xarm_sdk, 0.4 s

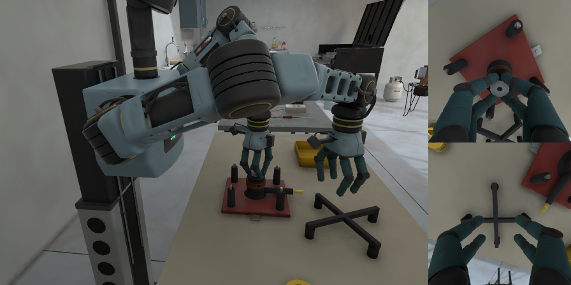R 535 -98 135, 0 0 -100, -41 91 0, 51, tips 19 -33 131, 19 33 131, -19 33 131, -19 -33 131. L 347 24 89, 0 0 -100, 51 86 0, 2, tips 19 9 130, 19 -9 130, -19 -9 130, -19 9 129. Base. Camera 328 -699 474, -13 92 -38, 99 13 -2
right.set_servo_cartesian([535.3, -98.4, 135.0, 179.9, 0.0, -155.7])
right.set_gripper_position(384)
right.move_thumb(18.6, -33.4, 130.9)
right.move_index(18.6, 33.3, 131.1)
right.move_middle(-18.6, 33.3, 131.1)
right.move_ring(-18.6, -33.2, 131.0)
left.set_servo_cartesian([346.8, 23.8, 89.1, -179.9, -0.1, 149.1])
left.set_gripper_position(16)
left.move_thumb(19.1, 9.3, 129.7)
left.move_index(18.6, -8.9, 130.0)
left.move_middle(-18.6, -9.3, 130.0)
left.move_ring(-18.6, 9.3, 129.4)
base.move(0.0, 0.0, 0.0)

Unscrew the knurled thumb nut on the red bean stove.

right.set_servo_cartesian([535.5, -98.4, 134.9, 179.9, 0.0, -155.7])
right.set_gripper_position(389)
right.move_index(18.6, 34.0, 131.4)
right.move_middle(-18.6, 33.8, 131.1)
right.move_ring(-18.6, -33.6, 131.0)
left.set_servo_cartesian([347.8, 23.5, 90.6, -179.9, 0.0, 165.3])
left.set_gripper_position(0)
left.move_thumb(18.6, 1.4, 126.2)
left.move_index(18.6, 5.9, 122.5)
left.move_middle(-18.6, 5.3, 123.0)
left.move_ring(-18.6, -3.9, 123.3)
base.move(0.1, 0.1, 0.0)
